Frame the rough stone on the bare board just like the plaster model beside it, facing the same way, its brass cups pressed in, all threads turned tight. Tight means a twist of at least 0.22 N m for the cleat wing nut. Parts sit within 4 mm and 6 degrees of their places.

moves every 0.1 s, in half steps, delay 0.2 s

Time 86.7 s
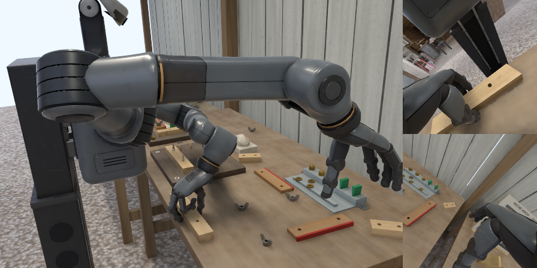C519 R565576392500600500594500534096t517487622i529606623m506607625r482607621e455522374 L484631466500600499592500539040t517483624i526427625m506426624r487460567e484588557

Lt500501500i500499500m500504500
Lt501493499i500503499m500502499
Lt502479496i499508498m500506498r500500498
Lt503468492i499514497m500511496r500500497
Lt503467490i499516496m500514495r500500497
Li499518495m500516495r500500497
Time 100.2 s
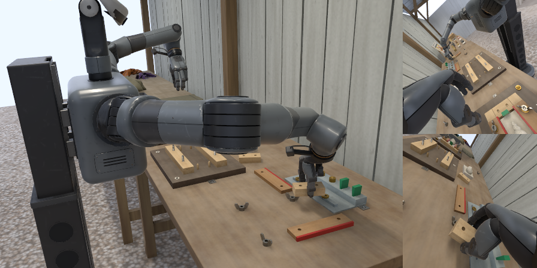C519 R565620476500600500504500600034t516520624i526570625m506571624r487542557e512544389 L469576645499600500465500594054t516489624i527418625m506418625r487460566e403532608

R422492568500488500500e513492516
R422492568502486501500e518492523
R422492568500486500500
R422494568500488500500
R421494567502488501500
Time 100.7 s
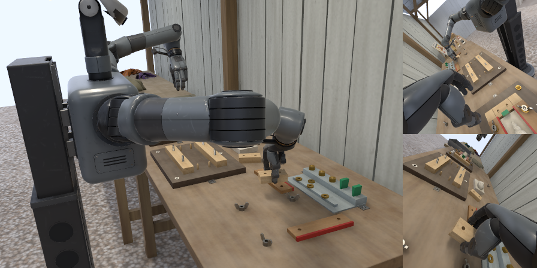C519 R544618495500600499491501600034t517521623i526571625m506571624r486543556e515542394 L469576645499600500465500594054t516489624i527418625m506418625r487460566e403532608

R421496567502486501500
R422496568500486500500
R421496570500488500500e533508554
R424496567503488500500e529508558
R422496568503486500500
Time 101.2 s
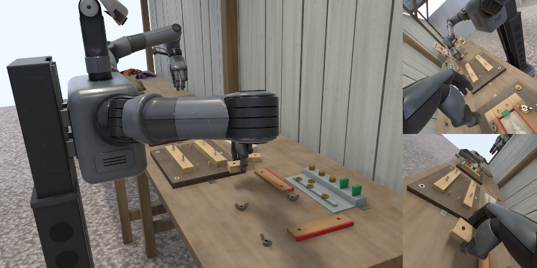C519 R522617514500600499479501598034t517521623i526571625m506571624r486543556e524545406 L469576645499600500465500594054t516489624i527418625m506418625r487460566e403532608

R421498567502488501500
R425498565500488500500
R432502560500488500500
R445506548502490501500
R460508532
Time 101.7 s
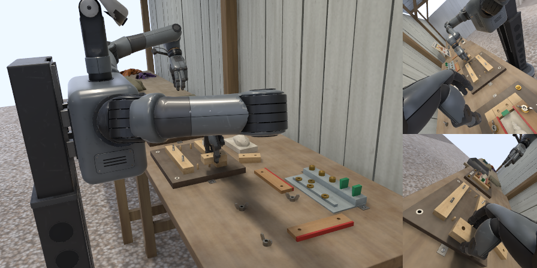C519 R501617533500600499467501594034t517521623i526571625m506571624r486543556e531549425 L469576645499600500465500594054t516489624i527418625m506418625r487460566e403533608

R480508517503498500500
R493504505 L500498497
hold
hold
hold
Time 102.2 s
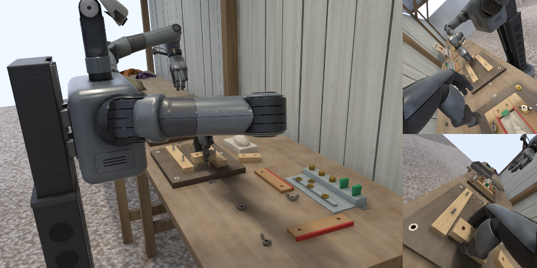C519 R496618537500600500465499594034t517521623i526571625m506571624r486543556e532552431 L469576645499600500465500594054t516489624i527418625m506418625r487460566e403532608

R500502500499498502500
hold
R500506500499498502500
R500512500499498502500
R500518500499498502500
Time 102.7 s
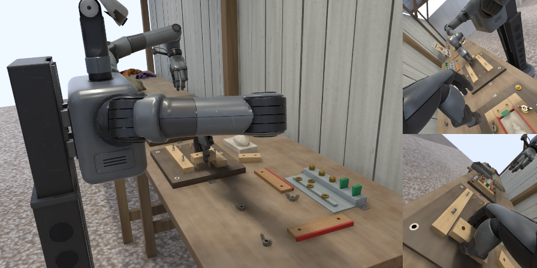C519 R496619537499600500464500593034t517521623i526571625m506571624r486543556e532552431 L469576645499600500465500594054t516489624i527418625m506418625r487460566e403532608

R500520500e501504506
R500522500
R500520500
R500518500
R500514500
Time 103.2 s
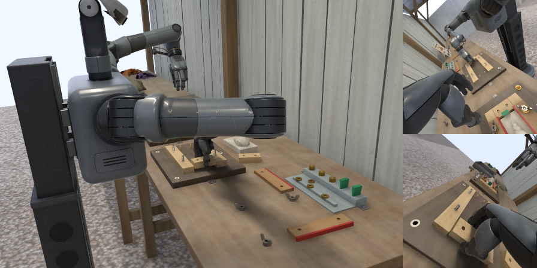C519 R496625537498600499463500593034t517521623i526571625m506571624r486543556e532555433 L469576645499600500465500594054t516489624i527418625m506418625r487460566e403532608

R500508500
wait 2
Rt502517497i499491498m500492498
Rt500499500i500499500m500499500
Ri500501500m500501500
Rt500499500i500502500m500502500
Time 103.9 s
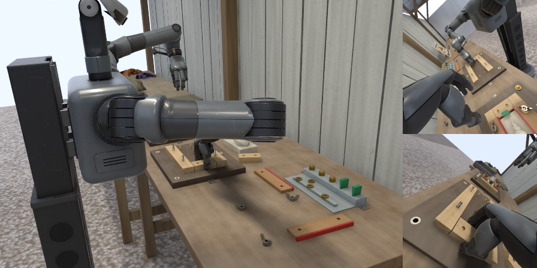C519 R496627537498600499463500593035t518520624i526571625m506571625r486543556e532556433 L469576645499600500465500594054t516489624i527418625m506418625r487460566e403532608

R500496500i500502500m500502500
R500490500t500499500i500503500m500503500
R500474500t500494500i501508500m500508500r500498504
R498458499t500493500i501509500m500508500r500497506
R498444499t500495500r500498507
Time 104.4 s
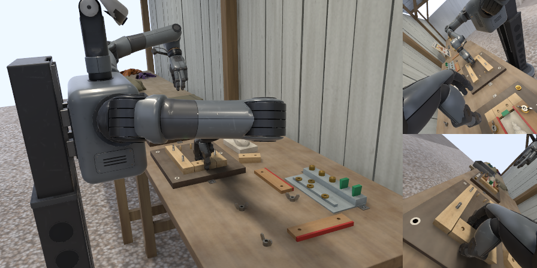C519 R496625537498600499463500593041t517517624i526575625m506575625r486543556e532554433 L469576645499600500465500594054t516489624i527418625m506418625r487460566e403532608

R500434500i500502500r500499506
R500430500r500500504
R498430499e495456496
R498440499t500501500r500500501
R500452500r500500501
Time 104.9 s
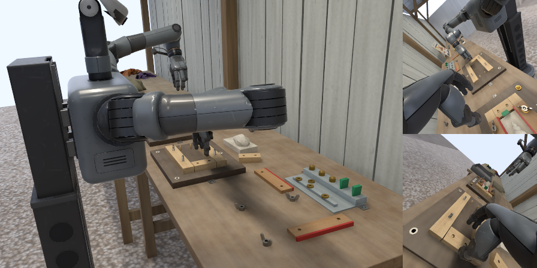C519 R496608537498600499463500593054t517511624i527582625m506582625r487540565e531544431 L469576645499600500465500594054t516489624i527418625m506418625r487460566e403532608

R500470500
R502486501
R500496500
R500498500
hold
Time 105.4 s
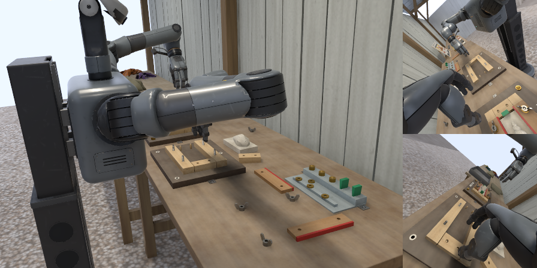C519 R496599538498600499463500593054t517512624i527582625m506582625r487540567e531541430 L469576645499600500465500594054t516489624i527418625m506418625r487460566e403532608

hold
B499500500
B491500501
B478500503
R494498498498498499500 B470500504
B473500504
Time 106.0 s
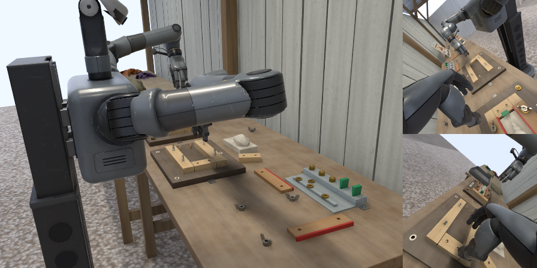C519 R494599537497600499463500593054t517512624i527582625m506582625r487540567e527541429 L468576644499600499465500594054t516489624i527418625m506418625r487460566e399532607

R494496498500500500500 L494496498501500498500 B486500503
hold
hold
hold
hold
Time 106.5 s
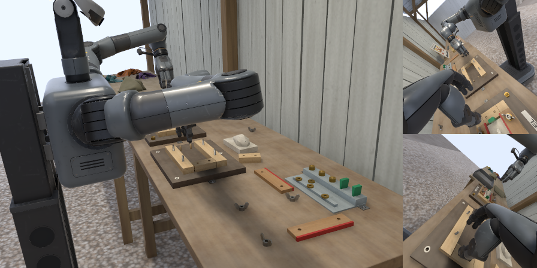C519 R484599534498600499461501592054t517512624i527582625m506582625r487540567e521541428 L456576641500600500464500593054t516489624i527418625m506418625r487460566e390532604

hold
hold
hold
hold
hold
